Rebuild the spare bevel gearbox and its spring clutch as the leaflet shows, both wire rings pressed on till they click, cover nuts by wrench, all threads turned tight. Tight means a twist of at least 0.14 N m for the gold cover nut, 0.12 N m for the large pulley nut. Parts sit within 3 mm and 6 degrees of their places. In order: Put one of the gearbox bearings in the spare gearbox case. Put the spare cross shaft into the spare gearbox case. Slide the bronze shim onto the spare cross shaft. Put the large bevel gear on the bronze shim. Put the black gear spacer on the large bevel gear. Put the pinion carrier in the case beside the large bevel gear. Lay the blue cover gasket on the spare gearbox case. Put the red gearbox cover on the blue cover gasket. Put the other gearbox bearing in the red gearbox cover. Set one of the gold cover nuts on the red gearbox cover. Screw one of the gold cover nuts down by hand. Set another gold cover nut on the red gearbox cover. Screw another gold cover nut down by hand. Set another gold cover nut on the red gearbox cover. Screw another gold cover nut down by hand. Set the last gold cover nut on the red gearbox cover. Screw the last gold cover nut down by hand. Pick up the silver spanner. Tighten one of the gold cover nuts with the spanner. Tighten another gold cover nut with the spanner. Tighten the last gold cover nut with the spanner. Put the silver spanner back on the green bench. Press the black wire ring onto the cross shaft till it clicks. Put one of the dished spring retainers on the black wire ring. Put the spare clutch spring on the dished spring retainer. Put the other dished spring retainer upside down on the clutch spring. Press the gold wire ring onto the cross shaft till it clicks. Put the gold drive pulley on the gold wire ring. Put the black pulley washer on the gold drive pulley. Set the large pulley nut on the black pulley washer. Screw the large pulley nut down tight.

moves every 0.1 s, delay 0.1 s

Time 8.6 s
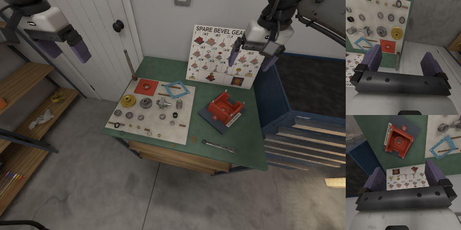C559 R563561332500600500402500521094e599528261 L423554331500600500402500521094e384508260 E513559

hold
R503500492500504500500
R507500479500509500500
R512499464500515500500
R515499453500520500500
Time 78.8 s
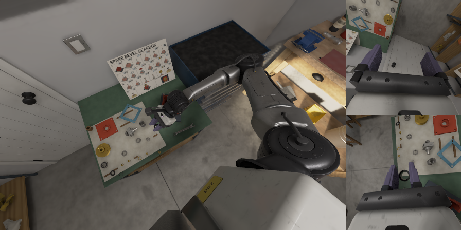C568 R476638288439567459445500583026e579596341 L372553229500600500426500432094e407507155 E463568

E601500
E570500
hold
hold
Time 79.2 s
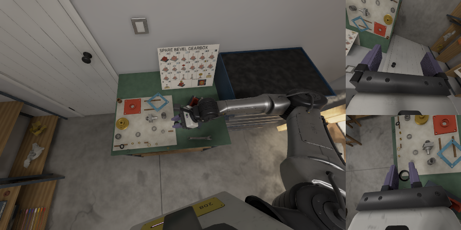C568 R501634294427567489485500599026e615592298 L380549285500600500405500470094e381503203 E486568

hold
hold
hold
hold
R509499509500504500500
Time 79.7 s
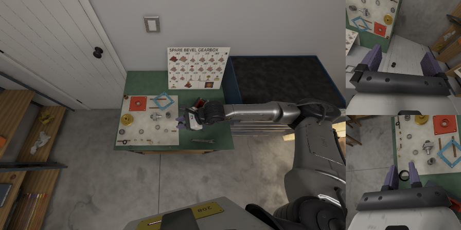C568 R506634294426567495494500600026e620592287 L385549295500600500402500479094e379503213 E488568

R519498519500509500500
R529497529500513500500
R534497535500516500500
R537497539500518500500
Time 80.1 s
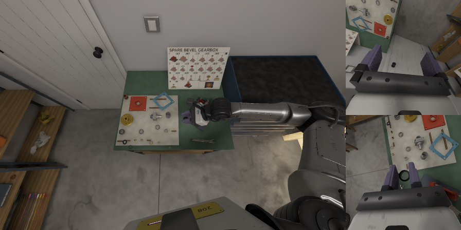C568 R516633304426567508511501599026e628589281 L385549295500600500402500479094e379503213 E488568

R539498539500518500500
R539498539501518500500e520486482
R540499539501518500500e516487484
R540499539500518500500e513490486
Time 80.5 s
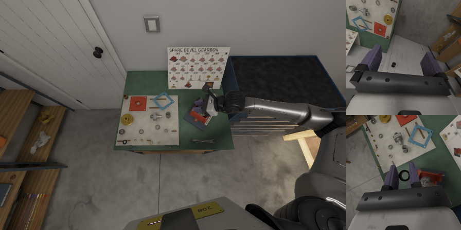C568 R533632321431567527536500593026e636584274 L385549295500600500402500479094e379503213 E488568

R538501537500518500500e510493488
R533503532500516500500
R527506526500512500500
R517512516500508500500
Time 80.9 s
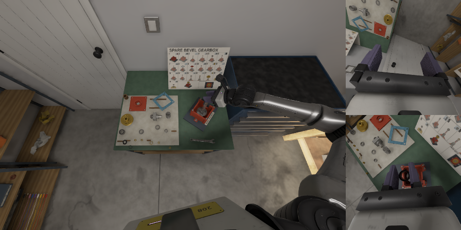C568 R547634334438567541556501583026e640582270 L385549295500600500402500479094e379503213 E488568

R507515507
R501512501
hold
hold
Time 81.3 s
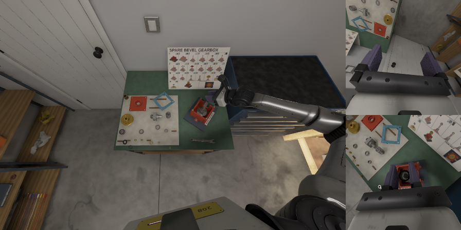C568 R549638336440567543559500581026e639583270 L385549295500600500402500479094e379503213 E488568

hold
hold
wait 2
R500507500501500500500
R500515500501500499500
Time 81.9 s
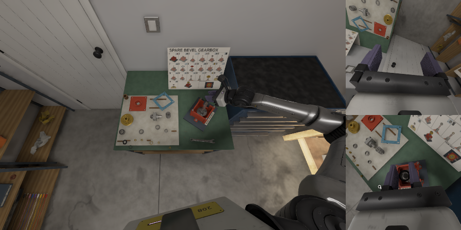C568 R548639336440567544559500581026e639584270 L385549295500600500402500479094e379503213 E488568

R500522499501500499500
R500522500
R501520500
R501516500
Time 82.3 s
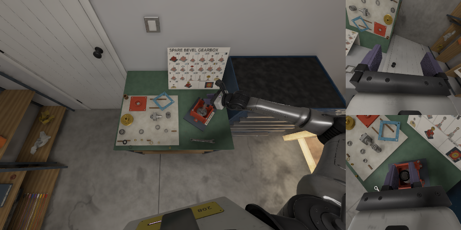C568 R548647336440567544558499581026e638588270 L385549295500600500402500479094e379503213 E488568

R500513500
R500509500
R500505500
hold
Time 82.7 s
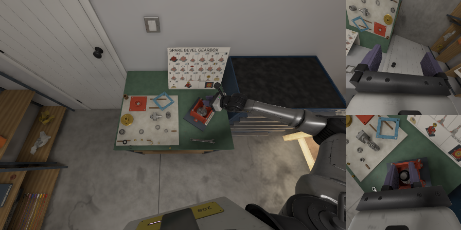C568 R548651336440567544558499581026e637590270 L385549295500600500402500479094e379503213 E488568

hold
R501502500
R502501501
hold
R500501501
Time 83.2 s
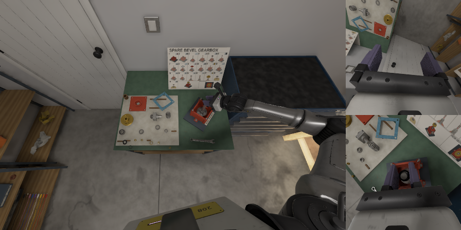C568 R549651336440567544558499581026e637590270 L385549295500600500402500479094e379503213 E488568

R499501500
R498501500
R498501499
hold
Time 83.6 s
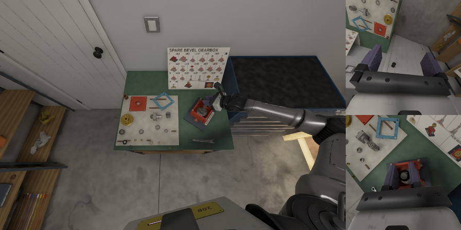C568 R548651336440567544558499581026e637590271 L385549295500600500402500479094e379503213 E488568

R499501498
R500501497
R501501497
hold
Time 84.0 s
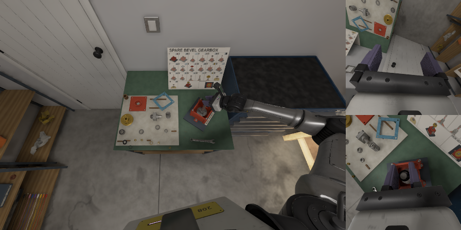C568 R548651336440567544558499581026e637590270 L385549295500600500402500479094e379503213 E488568

R502501499
R502501500
R502501500
R501501501
